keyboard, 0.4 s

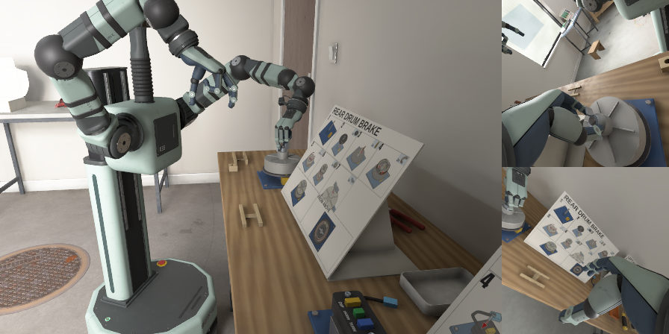R -86 114 756, -2 100 1, 99 2 -14, 75, tips 13 -5 104, 20 83 105, 5 83 105, -9 34 56. L 103 301 1065, 0 100 1, 60 -1 80, 15, tips 18 -20 104, 12 -60 106, 6 -36 60, -8 -34 54. Base. Camera 421, 0 33 94, 100 0 0

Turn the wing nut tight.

R> a1 x1 L> a3 r16 w2 q12 z20 thumb 0 9 0 index 0 -8 -1 middle 0 0 1 ring 0 0 1
